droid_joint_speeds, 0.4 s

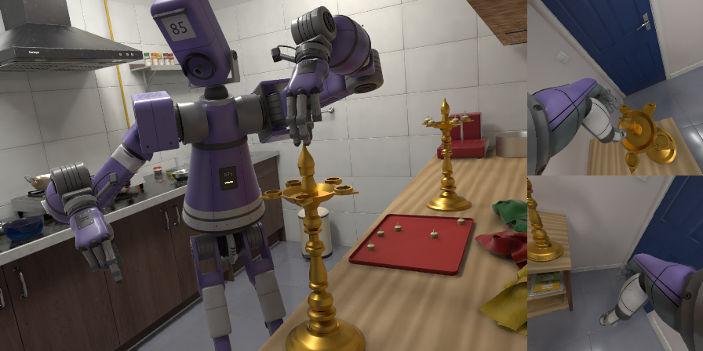R joints 5 46 26 126 61 -82 18, 381 -331 193, 0 26 -97, 100 0 0, 52, tips 15 1 125, 15 93 126, 6 43 74, -10 40 66. L joints 121 31 -83 85 90 -71 20, 553 43 424, 0 0 -100, -80 60 1, 42, tips 16 -18 124, 24 -76 125, 6 -75 125, -10 -40 66. Torso joints 502. Base. Camera 1231 -257 505, -94 29 -19, 32 94 -12

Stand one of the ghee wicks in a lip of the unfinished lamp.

[0.00, 0.00, 0.00, 0.01, 0.00, 0.00, 0.01, 0.46, 0.000, 0.000, 0.000, 0.000, 0.000, 0.000, 0.000, 0.000, 0.000, 0.000, 0.000, 0.000, 0.22, -0.10, -0.17, 0.08, -0.24, -0.21, 0.86, 0.56, 0.000, 0.000, 0.000, 0.000, 0.000, 0.000, 0.000, 0.000, 0.000, 0.000, 0.000, 0.000, -0.001, 0.000, 0.000, 0.000]
